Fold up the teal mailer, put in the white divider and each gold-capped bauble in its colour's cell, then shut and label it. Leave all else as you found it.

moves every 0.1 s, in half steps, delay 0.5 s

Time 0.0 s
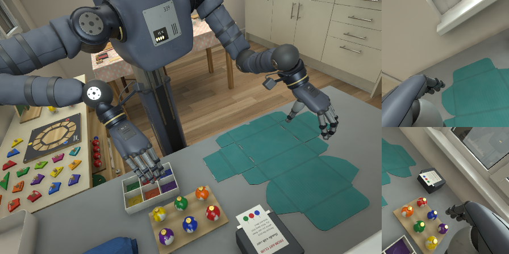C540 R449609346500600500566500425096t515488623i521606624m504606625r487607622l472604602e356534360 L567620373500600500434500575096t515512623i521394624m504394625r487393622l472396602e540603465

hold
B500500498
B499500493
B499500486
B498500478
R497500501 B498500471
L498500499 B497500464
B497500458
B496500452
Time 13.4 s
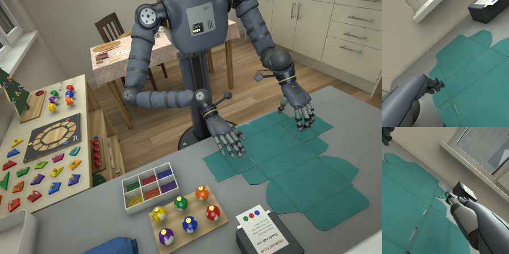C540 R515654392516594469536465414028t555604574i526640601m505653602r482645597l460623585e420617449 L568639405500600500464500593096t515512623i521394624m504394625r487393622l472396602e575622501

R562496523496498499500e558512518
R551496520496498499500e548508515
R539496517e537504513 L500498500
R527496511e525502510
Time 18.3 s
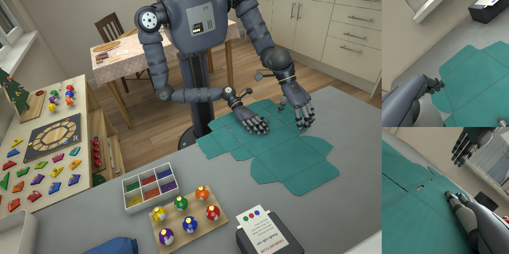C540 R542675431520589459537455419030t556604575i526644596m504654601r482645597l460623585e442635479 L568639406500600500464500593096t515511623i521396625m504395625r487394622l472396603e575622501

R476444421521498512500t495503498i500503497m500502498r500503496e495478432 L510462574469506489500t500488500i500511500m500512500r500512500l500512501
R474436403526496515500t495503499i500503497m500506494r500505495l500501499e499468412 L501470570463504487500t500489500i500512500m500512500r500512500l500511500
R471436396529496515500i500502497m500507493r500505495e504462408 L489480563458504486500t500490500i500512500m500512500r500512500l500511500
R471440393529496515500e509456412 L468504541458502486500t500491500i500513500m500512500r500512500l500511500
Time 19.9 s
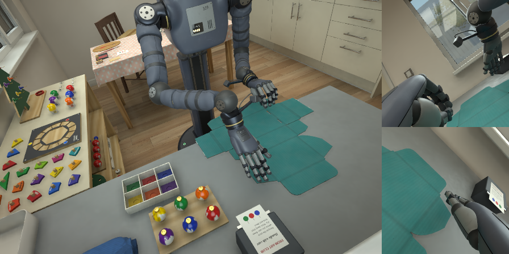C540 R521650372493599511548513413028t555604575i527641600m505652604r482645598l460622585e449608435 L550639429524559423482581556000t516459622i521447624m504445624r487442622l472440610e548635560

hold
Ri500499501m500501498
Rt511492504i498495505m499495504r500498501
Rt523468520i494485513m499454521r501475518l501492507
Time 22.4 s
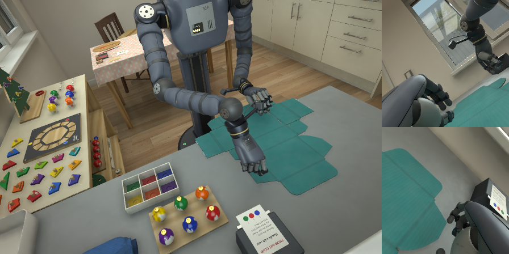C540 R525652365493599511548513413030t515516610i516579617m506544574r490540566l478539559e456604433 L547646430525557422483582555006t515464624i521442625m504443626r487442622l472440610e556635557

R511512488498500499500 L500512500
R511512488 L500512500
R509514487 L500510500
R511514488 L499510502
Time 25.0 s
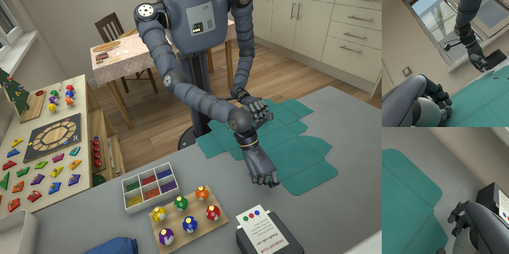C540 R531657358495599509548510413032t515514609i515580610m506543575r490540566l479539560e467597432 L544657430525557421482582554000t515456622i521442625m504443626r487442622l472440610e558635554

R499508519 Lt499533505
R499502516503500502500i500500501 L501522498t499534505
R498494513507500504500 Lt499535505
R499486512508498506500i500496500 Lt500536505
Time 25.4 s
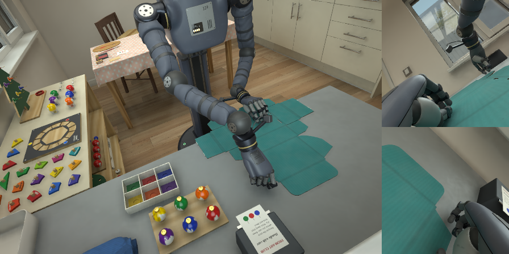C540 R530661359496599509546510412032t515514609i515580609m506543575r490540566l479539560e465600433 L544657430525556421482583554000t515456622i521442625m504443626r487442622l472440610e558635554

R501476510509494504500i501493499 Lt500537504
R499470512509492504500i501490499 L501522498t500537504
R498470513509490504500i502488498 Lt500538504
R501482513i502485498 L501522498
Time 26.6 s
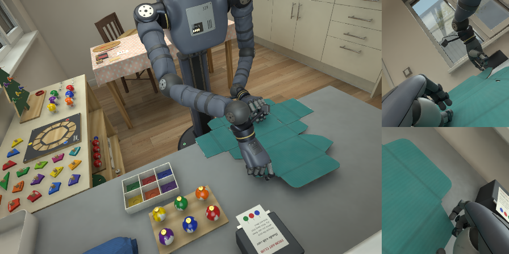C540 R528653364491598515549517414036t515514609i514588610m506543575r490540566l479539560e462600432 L544656430525556421482583553004t514462623i521442625m504443626r487442622l472440610e558635555

Ri501491498
R503502499502498501500i499506503 L501522498t500532502
Ri498512504 Lt499532502
Ri498511503 Lt498531502
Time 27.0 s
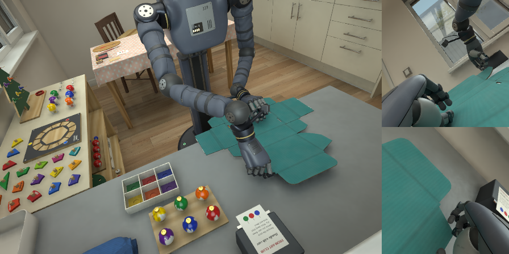C540 R528653364491598515549518415030t515514609i516576608m506543575r490540566l479539560e462600432 L544655430525557421482582554007t516464624i521442625m504443626r487442622l472440610e557635555

Ri499506501
L501522498t498530502
L504522493t498529502
L507522486
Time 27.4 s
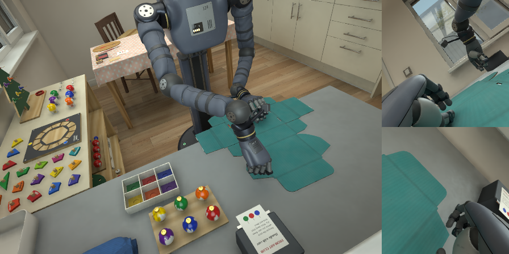C540 R529653366491598517550519415028t515514609i517571608m506543575r490540566l479539560e462600432 L544655430525557421482582554007t517465624i521442625m504443626r487442622l472440610e557635555

L511522481
L511522476t497527503
L510522482t497526503
L508522488t497525502
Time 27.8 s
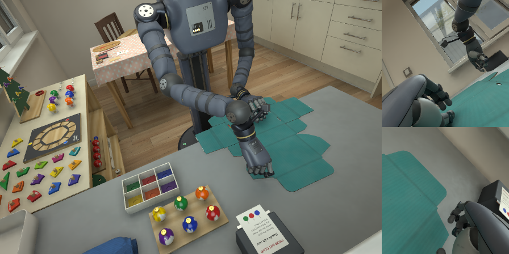C540 R528653366491598517550519416032t515514609i515579610m506543575r490540566l479539560e462600432 L544655430525557421482582554007t516465624i521442625m504443626r487442622l472440610e557635555

Lt497524502
hold
Lt497524502
Lt497524502
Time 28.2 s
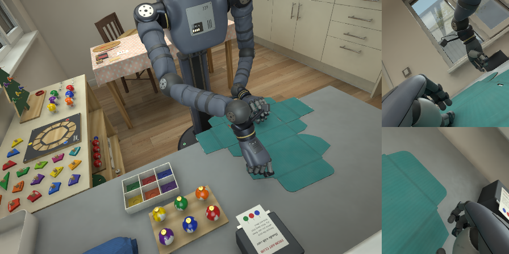C540 R528653366491598517550519415032t515514609i515579610m506543575r490540566l479539560e462600432 L545655427524557421482582554009t516466625i521442625m504443626r487442622l472440610e557635552

L501518498
R500504493502502501500 L501506506504506498500t497524502
R499506490503504502500 L498490518504510498500t497523502
R501504491503504502500 L487490544503508499500
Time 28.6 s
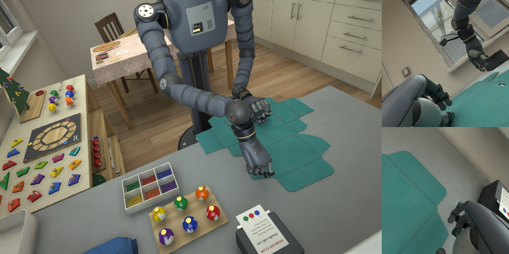C540 R528653365491598517550519415032t515514609i515579610m506543575r490540566l479539560e462600432 L546655426525557421482582554007t515464625i521442625m504443626r487442622l472440610e557635552

R500502493502504501500 L477498569501504498500t498516501
R498500492502504501500 L473504583t499511501
R498504492503504502500 L472506585t500508501
R498506492503504502500 L475510577t500505501
R501504491502504501500 L477512569t500503501
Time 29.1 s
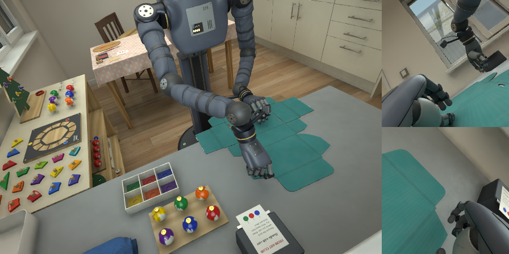C540 R528654364490598518548521415032t515514609i515579610m506543575r490540566l479539560e464599432 L545653429522558421485582556015t514472626i521442625m504443626r487442622l472440610e559634557

R499502490502504501500 L485516548t501501500
R497502493502504501500 L492520523t501496499
R498504492502504501500 L498522506t501495499
R500504493502502501500 L499518502t501496499
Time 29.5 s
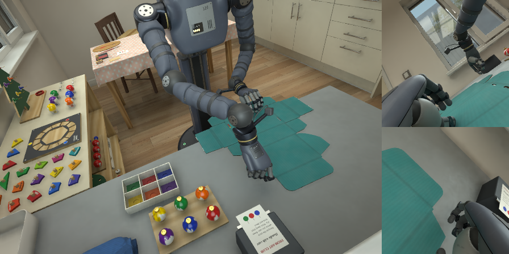C540 R528654363489597521545523414032t515514609i515579610m506543575r490540566l479539560e467596431 L540653445521558421486582556017t513474626i521442625m504443626r487442622l472440610e561630569

R501502496502502501500 L500512500t502497500
Lt502498500
Lt502499500
hold
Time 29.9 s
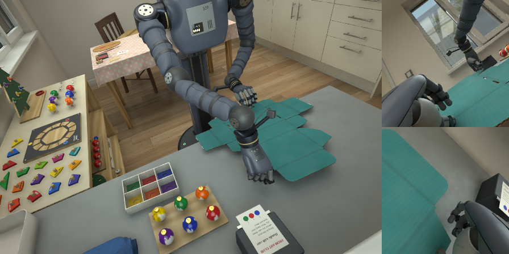C540 R528655361489597522543525413032t515514609i515579610m506543575r490540566l479539560e470593430 L537657454521558421486582556013t514471626i521442625m504443626r487442622l472440610e562628573

hold
hold
R498506513502498501500
R495510528
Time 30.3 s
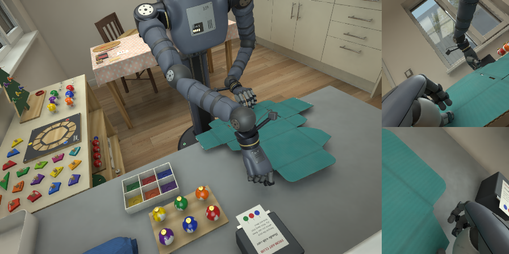C540 R528655360489597524541526413032t515514609i515579610m506543575r490540566l479539560e471592430 L537659454521558421486581556007t515464625i521442625m504443626r487442622l472440610e563628573

R494510534500498500500 Lt500502501
R496504538498498499500
R496502538497498498500
R496502534497498498500
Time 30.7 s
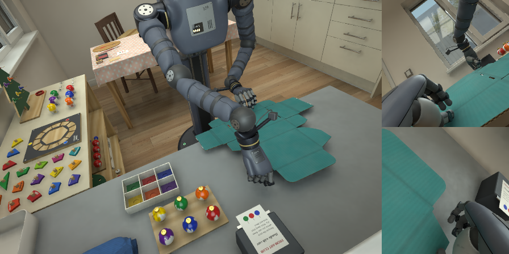C540 R528655360489597524542526413032t515514609i515580610m506543575r490540566l479539560e470593430 L537659454521558421486581556006t516463624i521442625m504443626r487442622l472440610e563628572

R498502521 Lt499503501
hold
R502500501m500500499
Lt500503500
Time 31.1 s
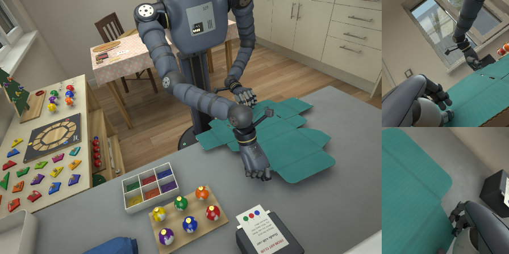C540 R527656368489597523543525413032t515514609i515580610m506543575r490540566l479539560e462602433 L537658454521558421486581556005t516463624i521442625m504443626r487442622l472440610e563628572

L500498500t499504500
L491484506499500502500
Ri500499500 L478470514
L454478532497500501500t500501500
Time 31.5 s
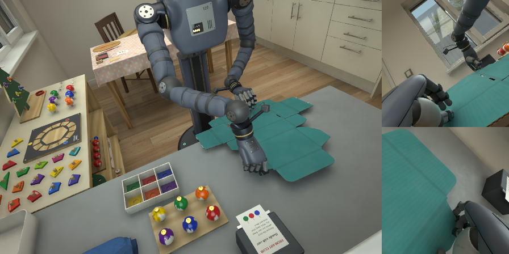C540 R526657371489597521544524413033t515514609i515580610m506544575r490540566l479539560e460604435 L537658454521558421486581556005t515463625i521442625m504443626r487442622l472440610e563628572

L436496548t500498500
L427508555
L430514550e464494521
Rm500500501 L448524527
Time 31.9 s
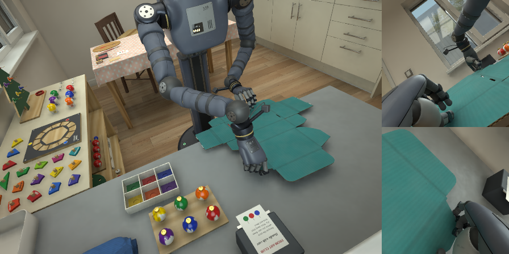C540 R527657371489597522544524413033t515514609i515580610m506544574r490540566l479539560e460604435 L536656455521558421486581556008t515466624i521442625m504443626r487442622l472440610e562628574

Ri500499499 L469534506
L492524487
R501502498 L505510479
R504500493 L507502478
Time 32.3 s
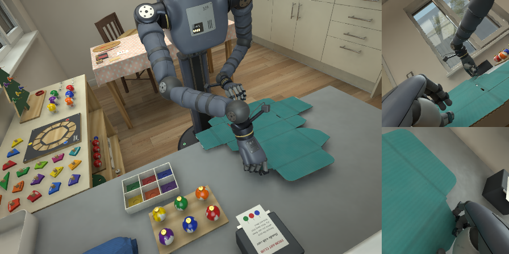C540 R527657371489597522544524413032t515514609i515580610m506544574r490540566l479539560e460604435 L523655464521557421485582555007t515465625i521442625m504443626r487442622l472440610e555627579

R508500488 L505498482
R510500485 L505498482
R513500485 L505498482t501499500
R513500485 L505500482
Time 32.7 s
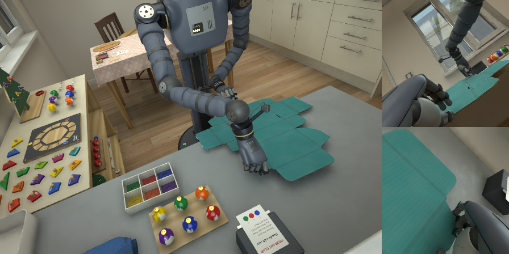C540 R527657371489597522544524413032t515514609i515579609m506543574r490540566l479539560e460604434 L517661465521557420486582555007t515464625i521442625m504443626r487442622l472440610e552628576

R510500485m500500499 L507500483
Ri500500501
L502496497
L500484507
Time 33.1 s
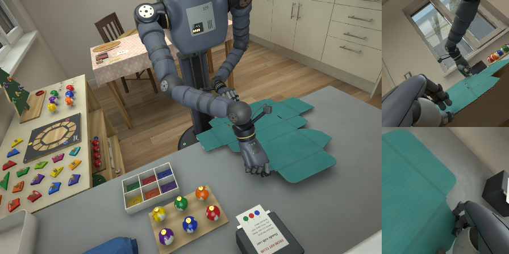C540 R528657369489597522544524413032t515514609i515579609m506544575r490540566l479539560e464601433 L518660461521557421485582555007t514464625i521442625m504443626r487442622l472440610e552629574

L505472511
R500500500 L522466493
Ri500500499 L541466467
L559478441e515508478
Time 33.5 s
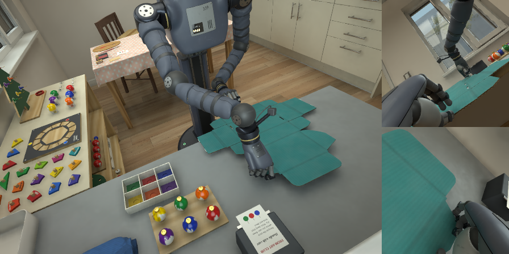C540 R530656366489597522544524413033t515514609i515580610m506544574r490540566l479539560e467599433 L519660458521557421486582555007t515464625i521442625m504443626r487442622l472440610e552630573

Rm499500500 L569492426e516514462
L572498418e521518451
L572500418e522518445
L566504427
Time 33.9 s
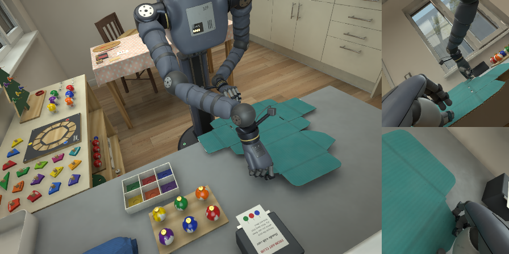C540 R530657366489597522544524413033t515514609i515580610m506544574r490540566l479539560e467599433 L522654458521557421486582555006t515464625i521442625m504443626r487442622l472440610e554629574

L555508440
L532518464
Ri500499500m501500501 L513524485
L502516497
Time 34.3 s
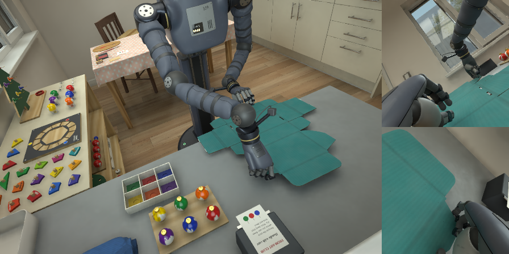C540 R530657366489597522544524413033t515514609i515580610m505544574r490540566l479539560e467599433 L537652442521557421486582555006t515464625i521442625m504443626r487442622l472440610e558633564

L500508500t499503500
hold
Lt499506501
hold
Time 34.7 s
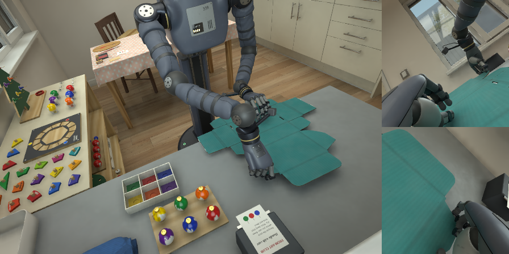C540 R530657366489597522544524413033t515514609i515580610m505544574r490540566l479539560e467599433 L546655431521557421486582555005t515462624i521442625m504443626r487442622l472440610e562634557

L499508502t498507502
L499514502t498508502
L499516502t498509502
L500516500t498511503
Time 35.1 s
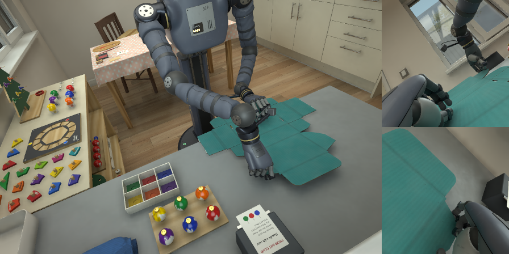C540 R530657366489597522544524413032t515514609i515580610m506544575r490540566l479539560e467599433 L547656431521557420485582555002t516460623i521442625m504443626r487442622l472440610e562634556

Rm500500499 Lt498514504
L501516498t499516505
Lt499518505
Lt499520505
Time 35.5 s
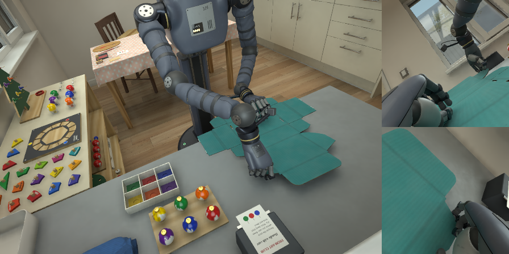C540 R530657366489597522544524413032t515514609i515580610m506544575r490540566l479539560e467599433 L546657431521557420485582555000t515457622i521442625m504443626r487442622l472440610e562634556

Lt499523505
Lt499524505
R501498498500498500500 Lt499526505
R499480504497492498500 L500518500t498528505
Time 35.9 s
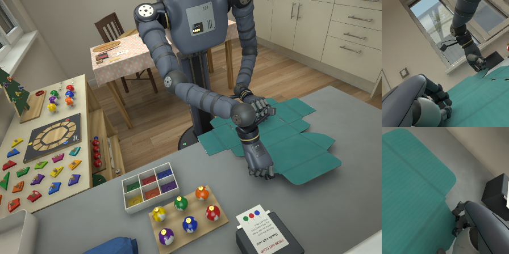C540 R530656366489597522544524413033t515514609i515580610m506544574r490540566l479539560e467599433 L546658431521556420485583554000t515455622i521442625m504443626r487442622l472440610e562634556

R498458511492486497500 Lt498529504
R494440516497480498500e459502489 Lt498531504
R491430520503476502500m499499500 Lt499532504
R488426528505476503500 Lt499533505
R484430538505480503500m500500501 Lt499534505
R483434544505482503500i500498499 Lt499535505
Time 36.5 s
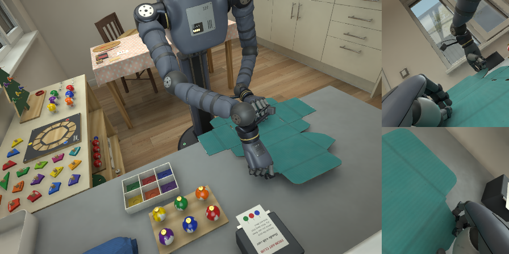C540 R530653367490598519547522415033t515514609i515580610m506544574r490540566l479539560e463601433 L546657431521556420485583554000t515456622i521442625m504443626r487442622l472440610e562634556

R483438547505482503500 L501522503504502501500t499536504
R481444553505482503500i500497499 Lt499537504
R477452559503482502500i500497499 Lt499537503
R475460563503484502500i500497499 L499522502t498538503
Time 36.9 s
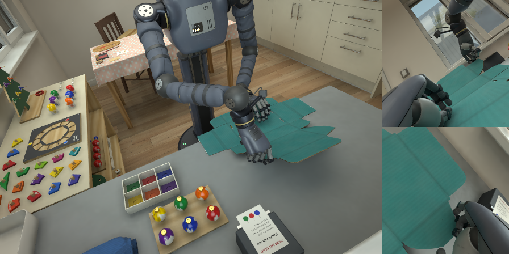C540 R527639372486597518560523423033t515514609i515581610m506543574r490540566l479539560e456599430 L546657431521556420485583554000t515458622i521442625m504443626r487442622l472440610e562634556

R474466564503486502500 Lt498539503
R471476568503488502500 Lt498539503
R472484570502490501500i500498499
R473488569502492501500e461512508 L499522504
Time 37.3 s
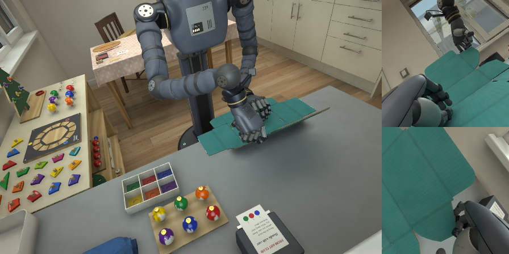C540 R522626383481597518568526432033t515514609i515581610m506543575r490540566l479539560e449600429 L547657431520556420485583554001t516459623i521442625m504443626r487442622l472440610e563634556

R474490560502492501500e456496497
R485494536i500499500e470492494 L498522503
hold
hold
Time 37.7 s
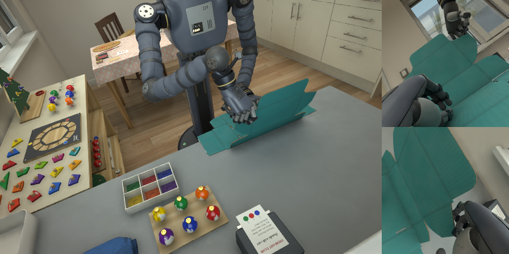C540 R516619398479596517574527439032t515514609i515579609m506543575r490540566l479539560e442604432 L547656431520556420485583554002t516460623i521442625m504443626r487442622l472440610e562634556

hold
R501502498i500499501
hold
hold
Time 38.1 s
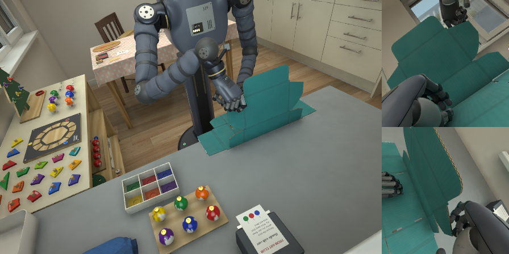C540 R511617408478596516577527442032t515514609i516579609m506543575r490540566l479539560e436603431 L547656430521556420485583554003t516461623i521442625m504443626r487442622l472440610e562634556

R502504497i499500500
Ri500501500
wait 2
R492508523501476498500
R480516547499452497500 Lt497537503
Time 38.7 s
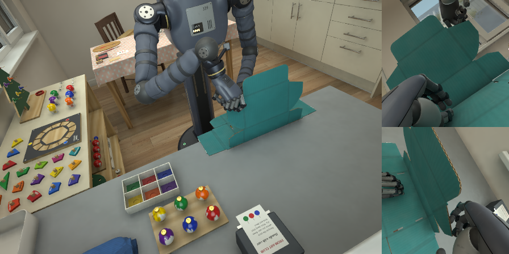C540 R511617408478596516577527442032t515514609i515579610m506543575r490540566l479539560e436603431 L547656430520556420485583554004t516461623i521442625m504443626r487442622l472440610e562634556

R476522549499440494500
R481528538499438494500
R495538521500440493500i500499500 L499524504
R507550507502442494500 L499524504t498536502
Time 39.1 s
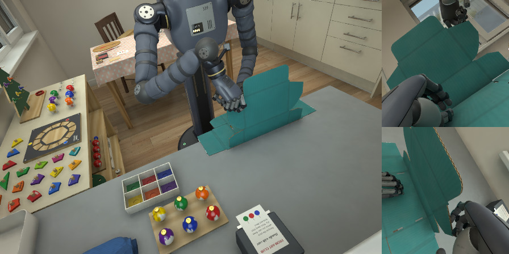C540 R511617408478596516578527444032t515514609i515580610m506543575r490540566l479539560e435603432 L547656430520556420485583554004t516461623i521442625m504443626r487442622l472440610e562634556

R517560492501450496500 Lt498535502
R525564481501458496500 Lt498534502
R527562477501468496500
R528558476499478497500 Lt498533502
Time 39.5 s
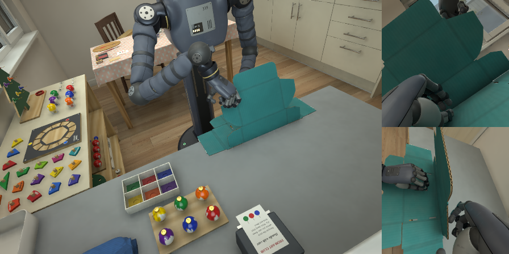C540 R507622418477597504595523482032t515514609i515580610m506543575r490540566l479539560e426606435 L547656430520556420485583554004t515462624i521442625m504443626r487442622l472440610e562634556

R528554476500486500500i500501500 L499522504
R528552476502490501500 Lt498533502
R526544483510496507500
R522536493517502511500
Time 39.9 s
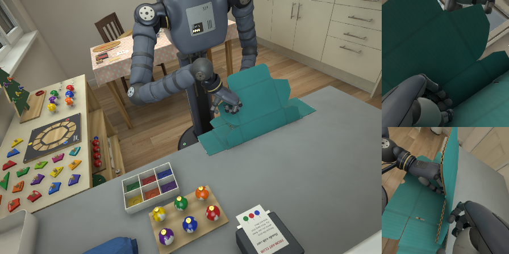C540 R511635416480598498597520516032t515514609i515579610m506543575r490540566l479539560e428608436 L547656430520556420485583554004t516462624i521442625m504443626r487442622l472440610e562634556

R512526489513502509500i499504501 Lt497533503
R502512482503500502500 L497522505t498521504i500501500
R484502463491502492500i499503501 Lt500497499i499506498m500503498
R467498442484504484500 Lt501485494i499511496m500506497
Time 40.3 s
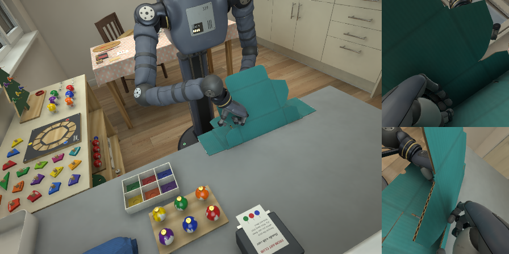C540 R516646411481598497595519526031t515514609i516577608m506543575r490540566l479539560e436609436 L547656430520556420485583554004t516461623i521442625m504443626r487442622l472440610e562634556

R452502432487510484500i500501501 Lt501485493i499511496m500506497
R445508431496514485500i500500501 L500512500t499511504i500498501m500497501
R437510436501516484500i500499500 L500514500t499515506
R435504442503516481500i500498500 L500516500t499517506m500496502
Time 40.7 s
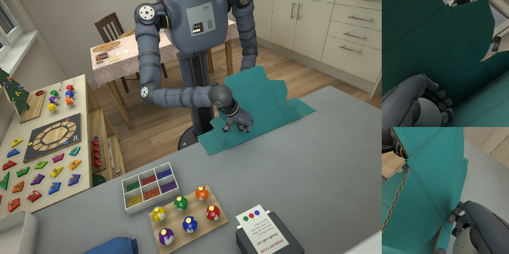C540 R518649408477597504594521526033t515514609i515580609m506543575r490540566l479539560e438608435 L547657431520556420485583554001t516459622i521443625m504443626r487442622l472440610e562634556

R441494451502512482500 L500518500t499519506
R455488463501508488500 L501520498t499522506
R477492480 L501522498t500524506
R494498494501500498500 Lt500527506
